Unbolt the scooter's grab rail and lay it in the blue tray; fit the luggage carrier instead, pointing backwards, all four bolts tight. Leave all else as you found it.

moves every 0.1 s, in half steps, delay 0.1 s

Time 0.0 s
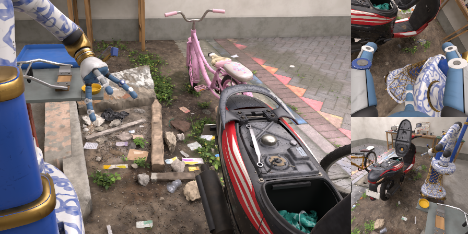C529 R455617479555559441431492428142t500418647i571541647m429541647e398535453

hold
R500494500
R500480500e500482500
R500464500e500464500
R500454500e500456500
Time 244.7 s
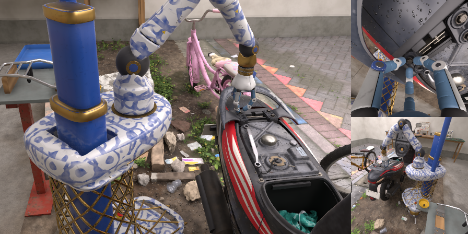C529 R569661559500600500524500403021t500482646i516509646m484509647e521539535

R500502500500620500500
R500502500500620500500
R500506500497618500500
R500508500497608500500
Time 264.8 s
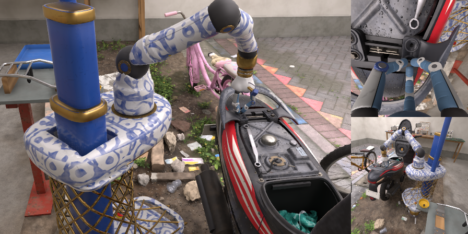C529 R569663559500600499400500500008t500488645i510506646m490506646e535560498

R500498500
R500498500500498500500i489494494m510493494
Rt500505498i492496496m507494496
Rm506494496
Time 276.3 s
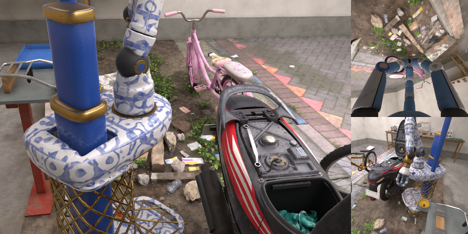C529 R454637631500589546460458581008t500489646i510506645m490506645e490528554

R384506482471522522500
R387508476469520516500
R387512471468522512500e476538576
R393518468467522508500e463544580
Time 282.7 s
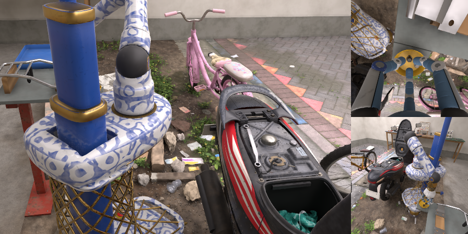C529 R402663620500600500513500599021t500482647i515509647m484509647e464554592

R510454499505540503500
R523440502511542506500
R541432504518546511500e534430436
R559436510522546513500
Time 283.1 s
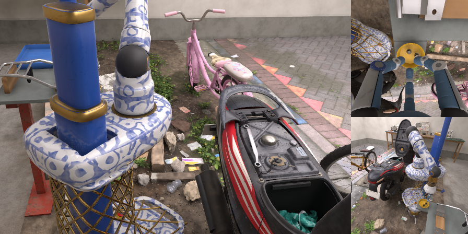C529 R406652621497600506542495591024t500480647i517510647m483510647e468542582

R578452517525546513500
R596468522526548515500
R609480528525550513500
R614488528523550512500
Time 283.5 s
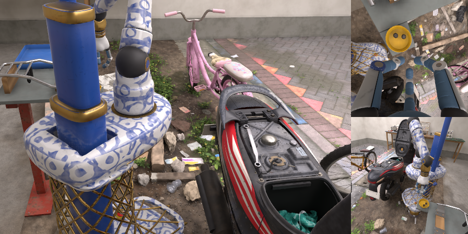C529 R427642626492595529575486565024t500480647i517510647m483510647e474529563

R619490527523552512500
R616490521520550511500
R615492517518550511500
R618494511518552511500
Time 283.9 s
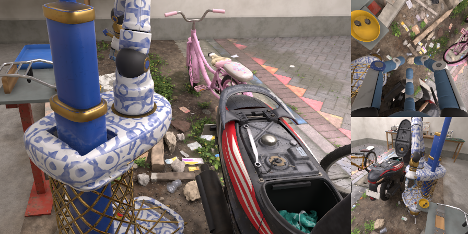C529 R450640631497590544593487534024t500480647i517510647m483510647e472523552

R619494506511552509500e499494480
R619494500504554510500e518498487
R621496493502554511500e522500489
R617496486503554513500
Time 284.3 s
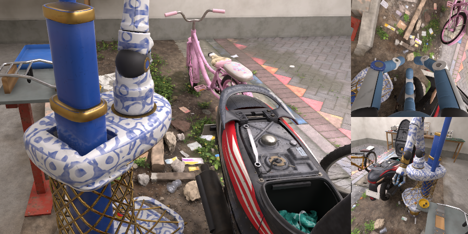C529 R476639632507587549600495494024t500480647i517510647m483510647e474523548

R615496477503554513500
R615496471503554513500
R615498464505554512500
R614498457505554512500
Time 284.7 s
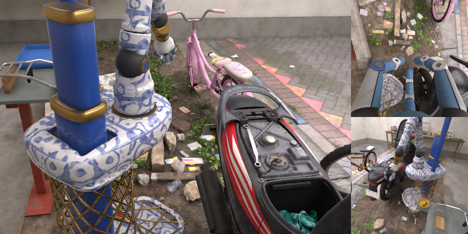C529 R501639626518587547589506455024t500480647i517510647m483510647e479522546

R607498452505554512500
R604500447508554512500
R602502441508554512500
R600502432508554512500
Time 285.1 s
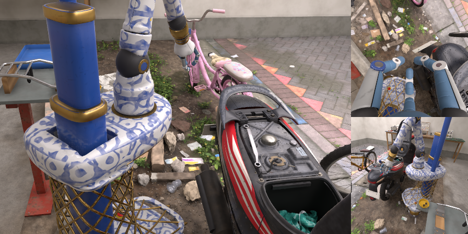C529 R525639615527587542563517424024t500480647i517510647m483510647e484523543

R596502427508552509500
R589502423508552509500
R585502418503552513500
R583504412500552518500
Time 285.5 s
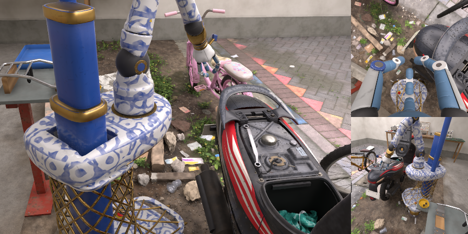C529 R545640599535587535527526407024t500480647i517510647m483510647e490523538

R577506409497552521500
R572510406494552524500
R572510409493552525500
R577508415493550525500
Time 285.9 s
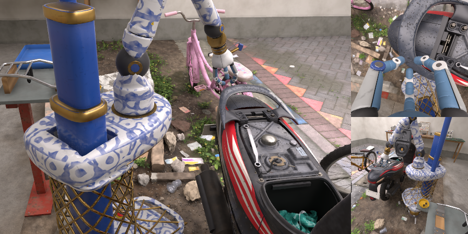C529 R563643576529594518480524405024t500480647i517510647m483510647e499526532

R583508425492550528500
R589508438492548528500
R596512452492548528500
R593518464491546526500
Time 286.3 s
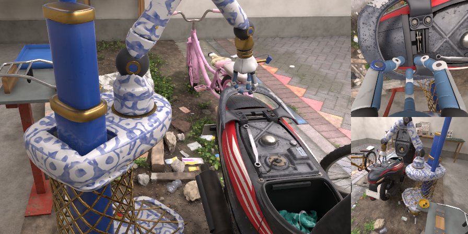C529 R580644563514599507447513416024t500480647i517510647m483510647e515535532

R583528473491544521500
R574538478495544515500
R557538483498542507500
R541534489500538500500e528538523
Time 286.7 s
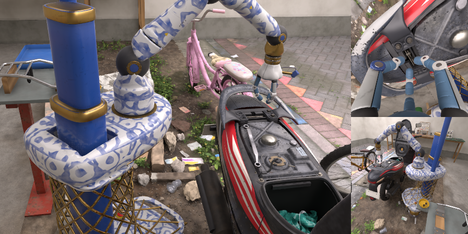C529 R596651556499600500421499439024t500480647i517510647m483510647e531550536

R526526493499524496500e514524525
R517516496e509516516
R509508495e504508507
hold
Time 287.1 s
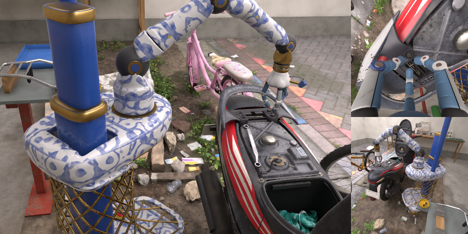C529 R602656555500600500413500451024t500480647i517510647m483510647e533554540

hold
hold
hold
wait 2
R500510500
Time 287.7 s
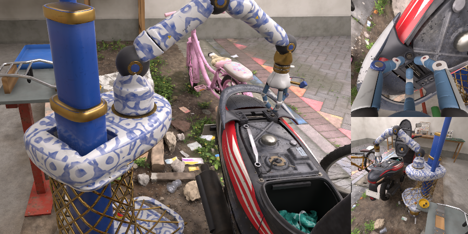C529 R602656555500600500413500451024t500480647i517510647m483510647e533554540

R500520500
R500524500
R500520500
R500512500
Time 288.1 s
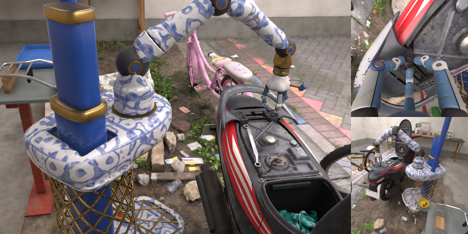C529 R602661555500600500413500451024t500480647i517510647m483510647e534556540

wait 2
R499500498
hold
R500500500
R500502500
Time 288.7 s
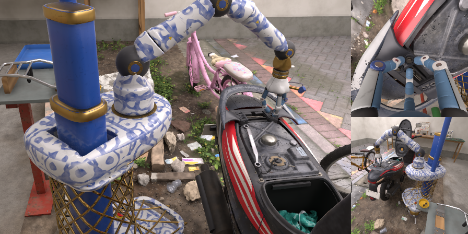C529 R602661555501600500413500451024t500480647i517510647m483510647e535556540

R500506500
R500508500
R500508500
R500508500
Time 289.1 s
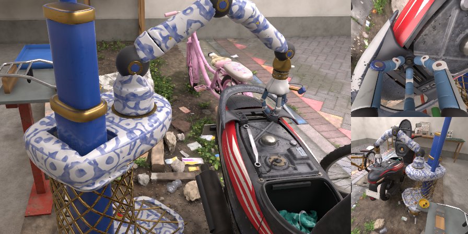C529 R602663555500600500413500451024t500480647i517510647m483510647e535557540

R500508500
R500498500
Rt500499500
hold
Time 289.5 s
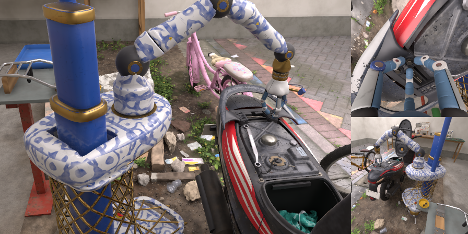C529 R602663555501600500413500451024t500480647i517510647m483510647e535557540

hold
R500500500
hold
Rt500504500i497498500m503498500
R500502500i496498500m504497500
R500504500t500505500i496497500
Rt500505500i495497500m504497500
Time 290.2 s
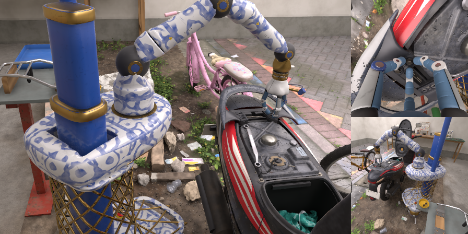C529 R602664555501600500413500451018t500483646i515508647m485508647e535557540

Rt500505500i495497500m505498500
Rt500502500i497499499m503499499
Rt500505497i493496496m507496496
R500500500501484502500t500507496i491495494m509495494
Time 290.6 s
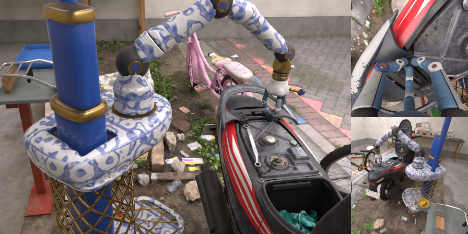C529 R602664555501600500413500451010t500487647i511506647m489506647e535557540

R500502500501440502500m508495495
R500502500500400500500t500507497i491495495m508496496
R498500501500384500500i491493495m509496496
R498500501500382500500t500509496i490492494m511495495e508504464
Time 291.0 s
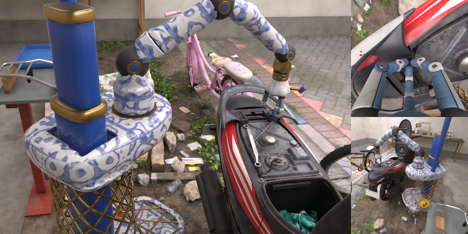C529 R602664555500600500449500414007t500488646i510506646m490505645e537558536

R500502500503380500500t500509495i488492493m511494494
R500502500503382500500t500509495
R500502500500380500500i488492493
R500502500500380500500
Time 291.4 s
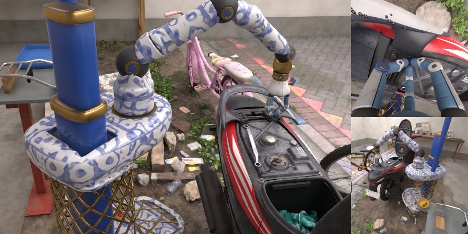C529 R602664555500600500535500406006t500489645i510506646m491505646e538559529

R500502500501380502500i488491493e511514464
R500502500501380502500
R500502500503382500500t500506497i491493494m509495495
R498502501502382499500t500504498i494495496m506497497
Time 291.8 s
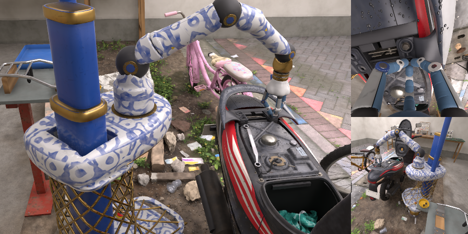C529 R602664555500600500598500479006t500489645i509506646m490505646e540561522

R498502501500380500500t500503499i496495497m505498498e508518467
R498502501500382500500
R500502500501380502500
R499502498501380502500
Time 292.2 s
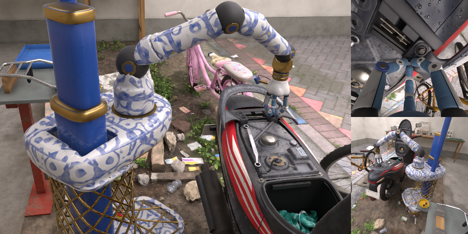C529 R602664555501600500584499555008t500488646i510505646m490505646e541565516

R500502500500380500500
R499502498500380500500e508522472
R499502498500382500500
R499502498500382500500t500505498
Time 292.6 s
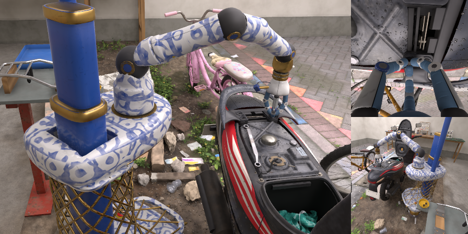C529 R602664555500600500508500600008t500488646i510505646m490505646e543569510

R500502500500382500500e506524479
R500502500500380500500
R499502498500380500500
R499502498500382500500i494495497e504524480
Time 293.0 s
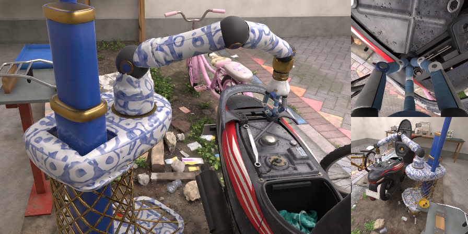C529 R602664555500600500427500569007t500488646i511505646m490506646e544573506

R500502500500382500500
R500502500500396500500
R500502500500442500500
hold
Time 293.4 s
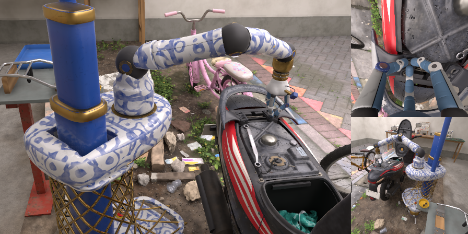C529 R602664555500600500400500497007t500488646i510505646m490506646e544577503

R500502500500498500500
hold
hold
Rt500503499i496497498m503497498
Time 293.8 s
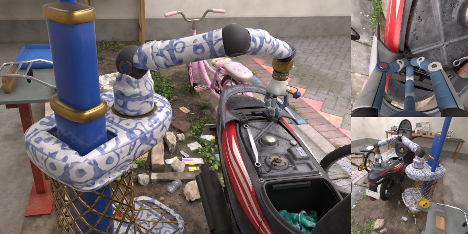C529 R602664555500600500400500493010t500487646i512506647m489507646e544577503

Rt500501500i499499500m501499500
Rt500499500i501500500m499500500
Rt500499500i501501500m499501500
Rt500498500i502501500m498501500
Rt500497500i502501500m498502500
Rt500496500i504502500m496502500
hold
Rt500498500i502502500m497501500
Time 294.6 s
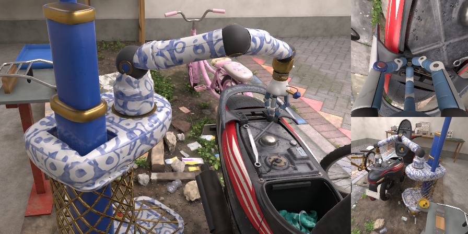C529 R602664555500600500400500494017t500484646i515508647m486509646e544577503

Rt500498500i501501500
R500498500500516500500
R500494500500560500500e497492503
R500490500500600500500
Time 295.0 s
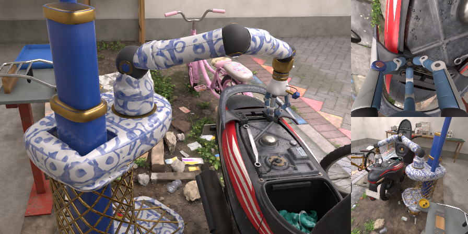C529 R602663555500600500401500514020t500482646i516508647m485509646e544576504

R499490498500616500500
R500492500498618501500e495478515
R500496500498618501500i500501500
R500498500500620500500m499500500
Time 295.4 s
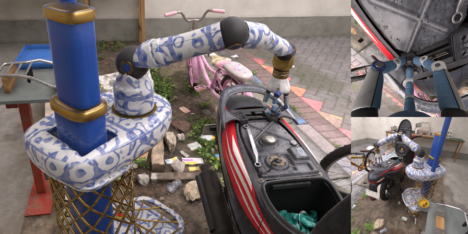C529 R602662555500600500448500585020t500482646i516509647m485509646e543571507

R498498501500618500500
R500500500500618500500e496482520
R500500500500620500500
R500500500500620500500
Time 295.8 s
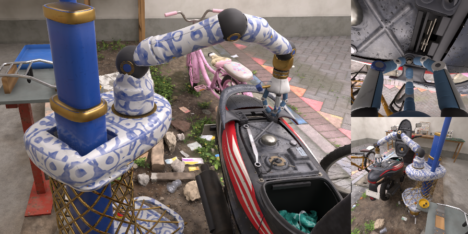C529 R602662555501600500534500594021t500482646i516509647m484509646e542566512

R500500500498618501500
R500500500498616501500e496488522
R500498500500620500500
R500500500500618500500
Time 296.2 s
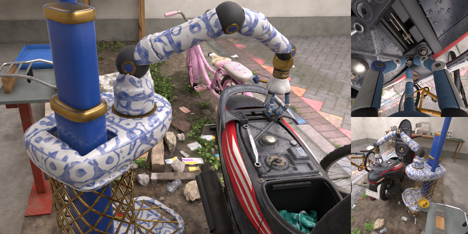C529 R602662555500600500595500533021t500482646i516509647m484509646e540562518

R500500500500620500500
R500500500500618500500
R499500498500618500500e494490526
R500500500498620501500
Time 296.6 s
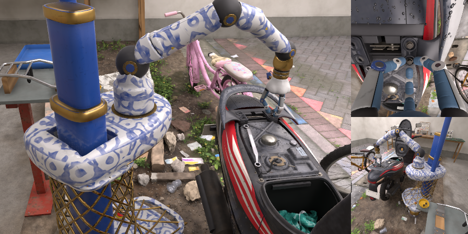C529 R602662555500600500578500437021t500482646i516509647m484509646e539559524

R498500501498620501500
R500500500499618498500e494490529
R500500500499618498500
R500500500500620500500
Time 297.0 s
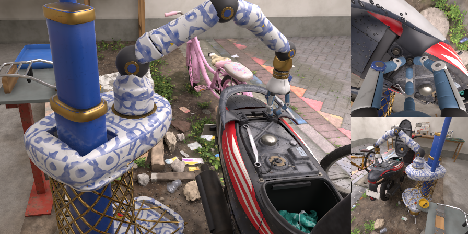C529 R602662555500600500500500400021t500482646i516509647m484509646e537557531

R498502501498618501500
R500504500498620501500e495500531
R500506500497618500500
R500508500499604498500
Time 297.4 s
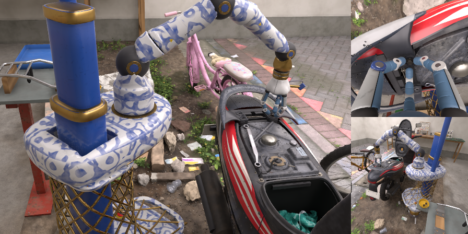C529 R602663555500600500422500437021t500482646i516509647m484509646e536557538

R498508501499560498500
R500506500t500503500i497498500m503499500e499504517
Rt500504501i496497500m504498500e499504511
R500504500t500503501i496497500
